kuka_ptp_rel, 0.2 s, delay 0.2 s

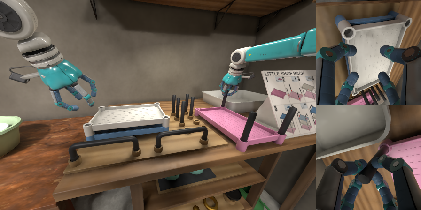R joints 62 69 -58 50 -103 64 73, 597 -638 136, 35 -23 -91, -17 94 -30, 13, tips 0 -12 122, 16 0 123, 0 14 123, -11 0 121. L joints 90 44 -82 98 -107 59 115, 553 72 180, 43 -26 -87, 76 62 18, 50, tips 0 32 123, 32 0 123, 0 -32 123, -32 0 123. Torso joints 406. Base. Head -21 20. Camera 164 -33 279, 88 -34 -34, -36 -93 0

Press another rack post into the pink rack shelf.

R: PTP_REL {A1 0.07, A2 -0.12, A3 -0.01, A4 -0.25, A5 0.03, A6 0.01, A7 -0.15}
R: GRIP(21.4)
R: SET_thumb({thumb_x 0.0, thumb_y -3.5, thumb_z -0.4})
R: SET_index({index_x 3.4, index_y 0.0, index_z -0.4})
R: SET_middle({middle_x 0.0, middle_y 3.4, middle_z -0.4})
R: SET_ring({ring_x -3.0, ring_y 0.0, ring_z -0.3})
L: PTP_REL {A1 0.01, A2 -0.07, A3 -0.01, A4 -0.10, A5 0.03, A6 0.01, A7 -0.04}
L: GRIP(50.5)
